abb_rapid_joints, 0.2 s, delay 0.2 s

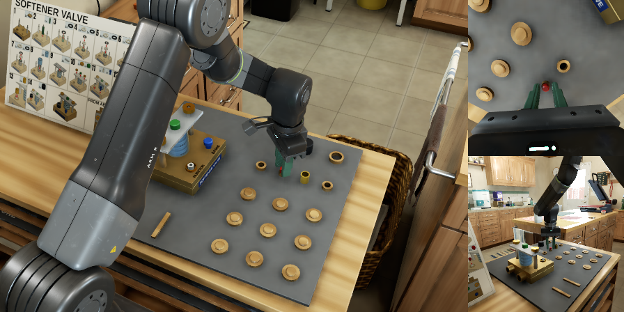R joints 6 57 74 0 49 37, 624 -120 865, 0 0 -100, 69 73 0, 25. Torso joints 508. Base. Camera -120 -365 1677, 63 32 -71, 44 -90 -1
MoveAbsJ [5.6,57.0,74.1,0.2,49.0,37.5], vmax, fine, tool0;
g_MoveTo 24.6;
Set_torso [508.2];
Set_base [0.0,0.0,0.0];

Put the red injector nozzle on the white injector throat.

MoveAbsJ [5.6,57.2,74.0,0.2,48.8,37.5], vmax, fine, tool0;
